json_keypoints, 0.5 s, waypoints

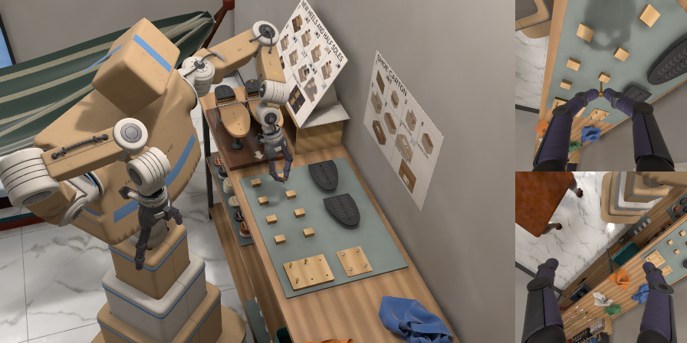R 279 -238 500, 0 0 -100, 0 100 0, 126, tips 0 -74 146, 0 74 147. L 272 384 156, 31 -6 -95, 19 98 0, 5, tips 0 11 146, 0 -11 147. Base. Camera 897 -883 1619, -35 61 -72, 86 51 1
{"right": {"points": [279.4, -238.0, 620.3, 279.1, -311.2, 500.4, 279.0, -165.1, 500.2], "thumb": [0.0, -74.4, 146.1], "index": [0.0, 73.7, 146.7]}, "left": {"points": [234.6, 391.6, 269.4, 274.8, 396.9, 155.7, 269.9, 371.9, 155.7], "thumb": [0.0, 11.2, 146.0], "index": [0.0, -10.9, 146.8]}, "base": [0.0, 0.0, 0.000]}

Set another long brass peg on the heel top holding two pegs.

{"right": {"points": [278.8, -238.2, 620.3, 278.6, -311.4, 500.4, 278.6, -165.3, 500.2], "index": [0.0, 73.6, 146.8]}, "left": {"points": [98.2, 526.4, 309.1, 137.3, 529.0, 195.2, 133.4, 509.4, 195.2], "thumb": [0.0, 6.7, 144.3], "index": [0.0, -3.7, 144.3]}}
